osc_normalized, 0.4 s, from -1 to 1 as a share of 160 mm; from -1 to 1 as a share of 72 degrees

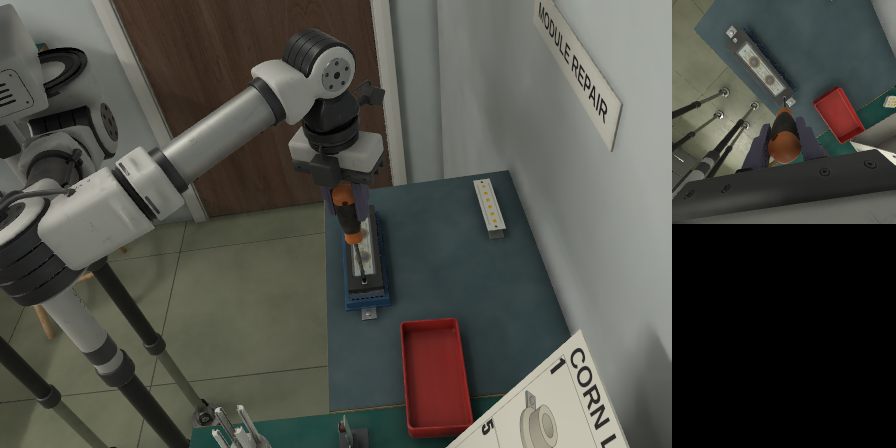R 546 -320 210, 0 0 -100, 63 -77 0, 33. Camera 358 -880 759, 20 69 -70, 89 -43 -16

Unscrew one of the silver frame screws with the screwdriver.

[0.006, -0.014, 0.001, 0.001, 0.000, 0.653, 0.57]
